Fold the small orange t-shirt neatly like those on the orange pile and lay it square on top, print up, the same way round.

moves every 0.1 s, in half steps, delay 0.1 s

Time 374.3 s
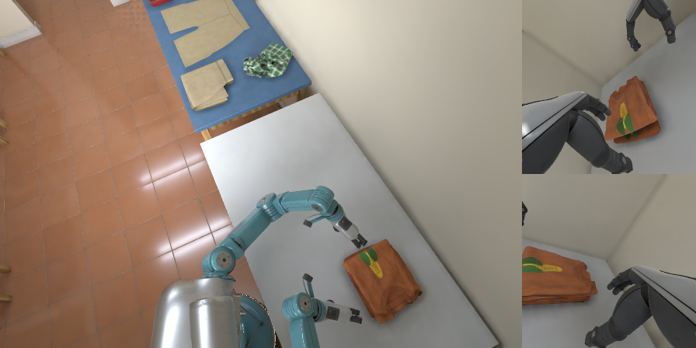C562 R531786265522597512593483467082t515498624i521595625m504595625e502742195 L542783326515599504425509566082t515502624i522405625m504405625e472788359

R486492504t500495500i500505500m500505500e493482503 L458490523496492500500t501505500i499495500m500495500
R486494504498498501500t500498500i500503500e495490504 L458490523496494500500t500502500i499498500m500498500
R488492503t500495500i500505500m500505500e494488507 L461490524496494500500t500505500i500495500m500495500
R488494503498500501500t500498500i500502500e493484508 L461492524496494502500t500502500i500498500m500498500
R491494504t500496499i500503499m501504500 L463492521498494501500t500504499i500496499m500495500
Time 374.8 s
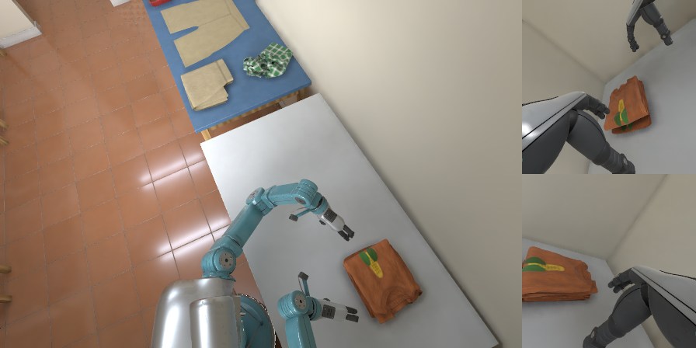C562 R528784266521597512593483468094t515493624i521602625m504601625e500738196 L532781332516599501421513560093t515507624i521399625m504399626e462788365

R491494504t500498500i500501500m501502500 L466492518497494499500t500501500i500499500m500498500
R492496501t500497499i500502499m500503500 L475496513t500503499i500498499m500496499
R496496500 L484498509498498501500
R498498501 L492498506m500498500
L496498502500498500500
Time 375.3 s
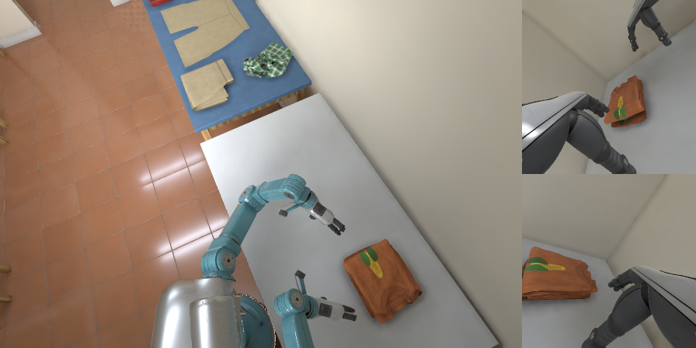C562 R526783267521597511593483467096t515488623i521602625m504606626e499736197 L524779336517599499419514557096t515511623i521395624m504394625e455789368

L500500500
hold
hold
hold
hold
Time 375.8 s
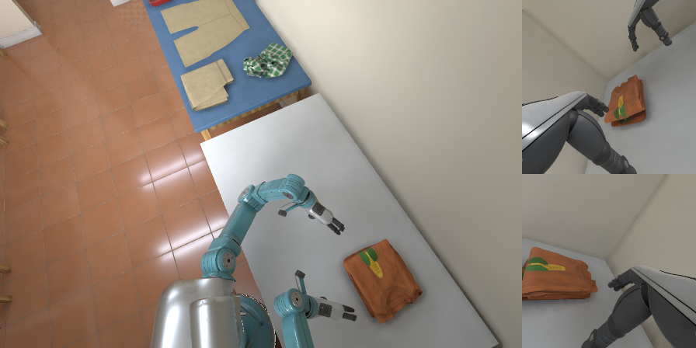C562 R526783267521597511593483467096t515487623i521602626m504606626e499736197 L524779337517599499418514556096t515512623i521394624m504393625e454789368

hold
hold
hold
hold
hold
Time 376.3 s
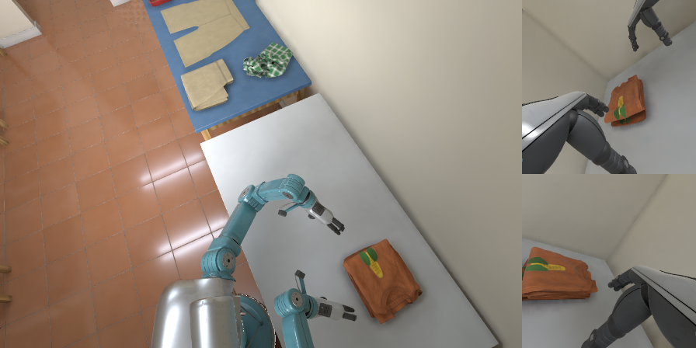C562 R526783267521597511593483467096t515487623i521602626m504606626e499736197 L524779337517599499418514556096t515512623i521394624m504393625e454789368

done
